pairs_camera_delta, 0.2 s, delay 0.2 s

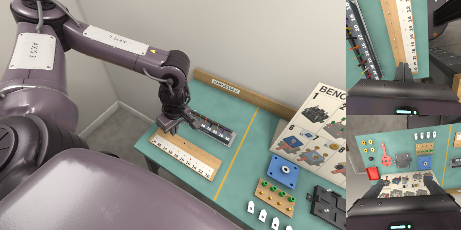R 534 123 303, 0 58 81, -82 -47 33, 110. L 3 61 619, 1 58 81, -76 54 -38, 3. Base. Head 35 54. Camera 642, 0 -58 -81

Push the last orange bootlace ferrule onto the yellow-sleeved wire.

R: position x=+2 y=+0 z=+2 | L: position x=+99 y=-29 z=+8 rotation rx=+0.0 ry=-0.1 rz=+0.1 grip=-2 | base forward=+0 left=+0 turn_left=+0.0 | head pan=-0.1 tilt=+0.0
